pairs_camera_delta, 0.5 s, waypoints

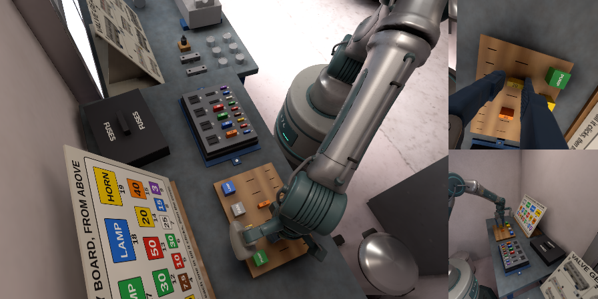R 114 198 614, -7 48 88, -92 31 -24, 34. Camera 1524, 7 -48 -88

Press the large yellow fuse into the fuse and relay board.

position x=+0 y=+1 z=+1 rotation rx=-0.4 ry=+0.1 rz=-0.1 grip=-17
